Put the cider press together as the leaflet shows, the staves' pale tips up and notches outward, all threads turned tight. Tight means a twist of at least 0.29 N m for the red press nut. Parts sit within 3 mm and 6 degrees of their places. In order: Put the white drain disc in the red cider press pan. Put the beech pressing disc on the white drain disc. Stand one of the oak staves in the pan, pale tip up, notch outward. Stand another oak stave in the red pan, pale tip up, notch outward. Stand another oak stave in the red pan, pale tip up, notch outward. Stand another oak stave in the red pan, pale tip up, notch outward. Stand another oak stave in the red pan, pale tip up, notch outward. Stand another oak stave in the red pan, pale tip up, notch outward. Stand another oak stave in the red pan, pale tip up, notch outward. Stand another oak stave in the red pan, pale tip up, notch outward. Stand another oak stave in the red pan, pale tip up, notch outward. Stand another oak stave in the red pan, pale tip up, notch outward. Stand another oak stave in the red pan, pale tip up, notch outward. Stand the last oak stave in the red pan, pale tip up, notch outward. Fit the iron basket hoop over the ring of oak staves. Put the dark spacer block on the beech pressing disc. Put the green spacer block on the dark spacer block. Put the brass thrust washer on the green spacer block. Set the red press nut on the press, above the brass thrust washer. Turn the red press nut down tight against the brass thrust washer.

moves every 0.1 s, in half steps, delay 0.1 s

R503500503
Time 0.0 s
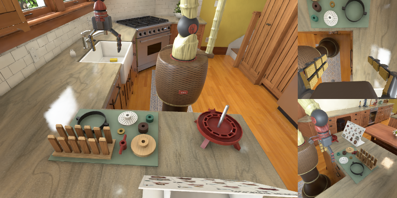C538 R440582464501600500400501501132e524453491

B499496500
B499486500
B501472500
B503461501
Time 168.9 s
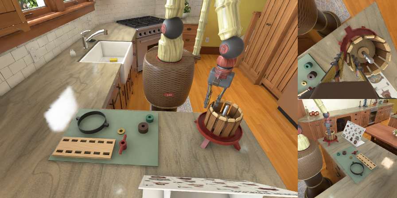C538 R577617392499600500584501446024e555465456

R477420503500502500500
R447444505500506500522
R412480510501516502500
R388506509501528502500
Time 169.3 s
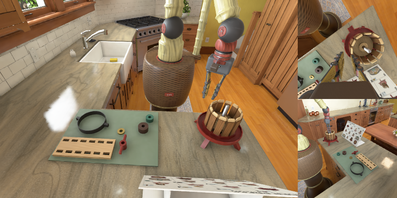C538 R570603393499600499583500444024e548458467

R377524510501542502500
R374530510500554500500
R374530513501562502500
R374530513500568503500
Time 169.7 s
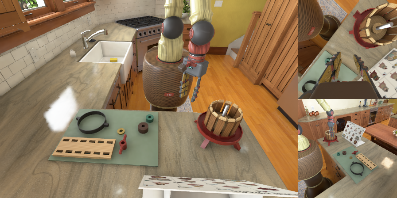C538 R545608394500600500562500421046e540458468

R374530513500572503500
R372530514500574503500
R371530512500574503500
R371532512501574504500
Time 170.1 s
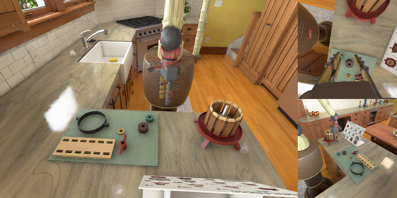C538 R519613396501600501516501401046e531459465

R372532511501574504500
R374530513501574504500
R371530512500574503500
R371530512500574503500
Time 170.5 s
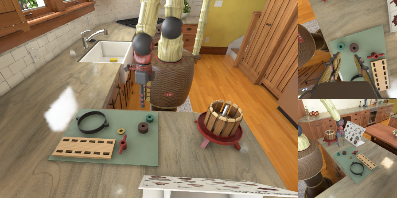C538 R493619398501600501465501406046e520463459

R371530512500574503500
R372530511500572503500
R372530511500572503500
R371530512501574504500
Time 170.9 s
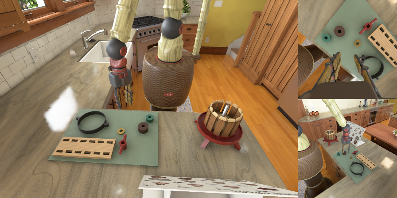C538 R467625400502600500424502435046e505469455

R372530514501574504500
R374530513500574503500
R372530511498570504500
R372530511500568503500
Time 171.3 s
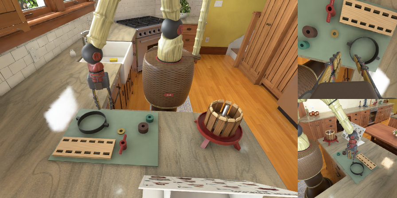C538 R441631401502600500402502482046e490477453

R372530511500558503500
R374530513500548503500
R382536511500534503500
R400548510500522503500
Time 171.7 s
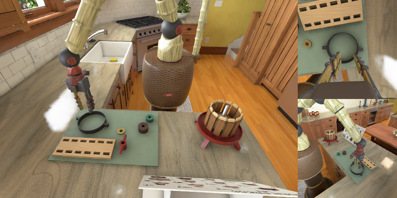C538 R415637403501600500402501520046e474487452

R431552507500512503500
R465548505
R490532503
R500514503
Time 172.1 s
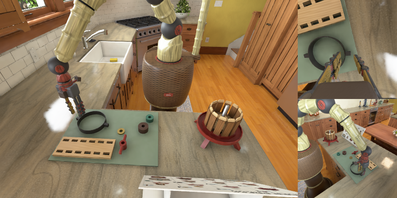C538 R402646404501600500404501527046e463499450

hold
hold
R503516500
R503532497498498501500
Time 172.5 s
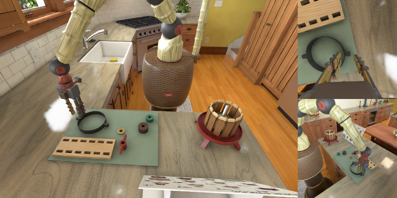C538 R402647404500600500404500527046e463500450

R503540497
R503532500500498500460
R503518503500500500460
R503504503498500501460
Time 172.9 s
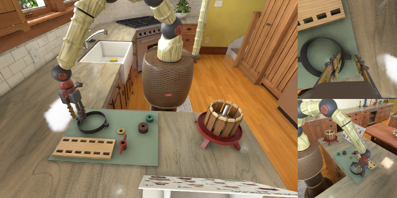C538 R402654403500600500403500526046e461505448

hold
R504498505500500500460
R501500504500500500462
R501500502
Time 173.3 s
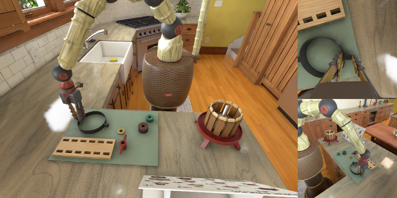C538 R402654403500600500403500526029e461505448

hold
R501498502
R501480502
R504458502
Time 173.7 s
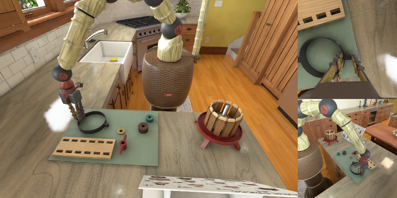C538 R402654403500600500403500526029e461505448

R514426501
R530406502
R557400497
R589408492500498497500
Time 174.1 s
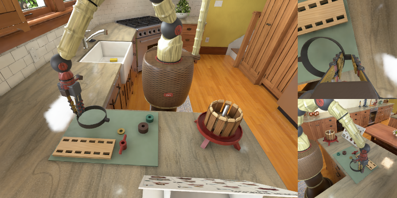C538 R406640403498600500403498526029e467495451

R613428490502496496500
R624444487501496494500
R631458486499494493500
R634464487
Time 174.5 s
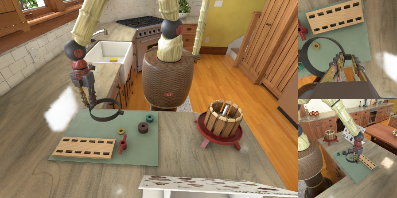C538 R428626400498600500403498523028e482480453

R636466487499494496500
R636466487499494496500
R636466487501494494500
R635468488499494493500
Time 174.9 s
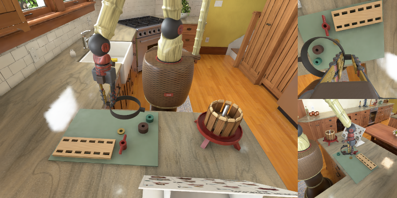C538 R455619397498600500402499519028e499470456

R634468487499494493500
R635468485501494494500
R635466485501494494500
R636466487499494496500
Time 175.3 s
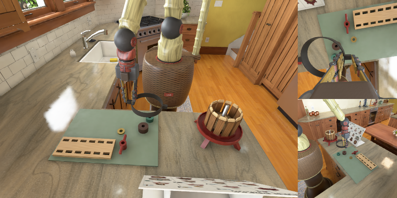C538 R482613394499600500401499515028e514464459

R636466487498494494500
R638466486499494493500
R638466486499494493500
R638468486501494494500
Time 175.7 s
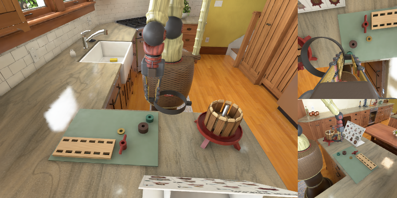C538 R509607391500600500401500511028e526459465

R638468488501494494500
R638466486501494494500
R638466486499494493500
R639468487499494493500
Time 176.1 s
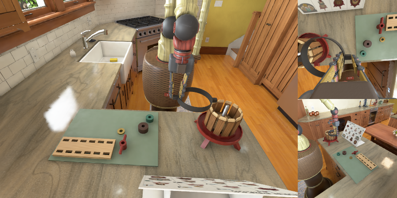C538 R535600388500600500400500507028e535457468

R639474487
R636486487501496494500
R616516488
R589544492
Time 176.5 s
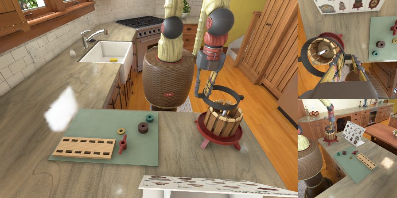C538 R562597385501600500400501504028e543456468

R550556498
R521548501
R505528503
R504510505
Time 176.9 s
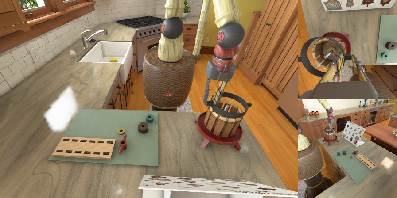C538 R570607384502600500400502504028e548460460

hold
hold
R504498502500500497500
hold
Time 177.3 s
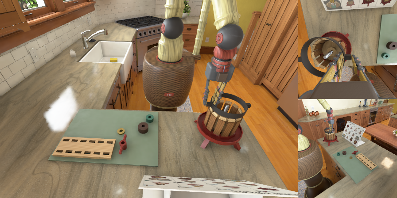C538 R571607384503600500400503504028e549461459

R503502503
R504506505499502498500
R504510507497502500500
R504508505
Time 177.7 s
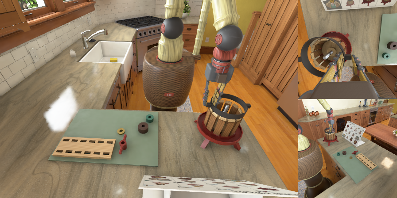C538 R571608384503600500400503505028e549461458

R504508505
R504508502
R503510503
R503508503
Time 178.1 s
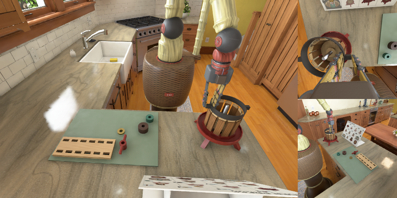C538 R571611384502600499400502505028e549462458

R503508503
R503508503
R503508503
hold
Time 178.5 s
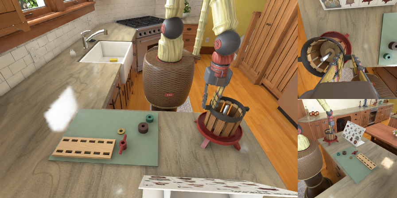C538 R570613384502600499400502505028e549463456

hold
hold
hold
hold
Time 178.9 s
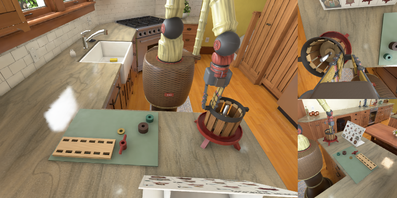C538 R570613384502600499400502505028e550463456

R504498505
hold
hold
R504498505502500499510
R505500503501500502509
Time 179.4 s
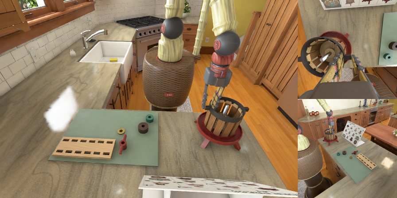C538 R570613384502600499400502505028e550463456

hold
hold
R501500504
hold
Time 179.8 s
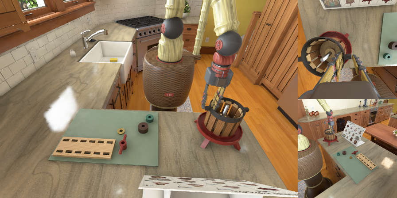C538 R571613384502600500400502505038e550463456

hold
R503486503
R503464503
R491446505
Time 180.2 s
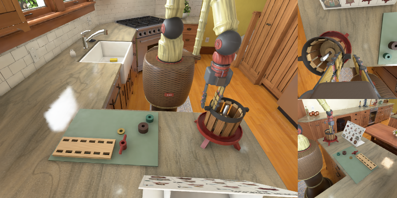C538 R571611384502600500400502505038e550463456

R474444506500500500536
R443470506
R414512505
R396550505
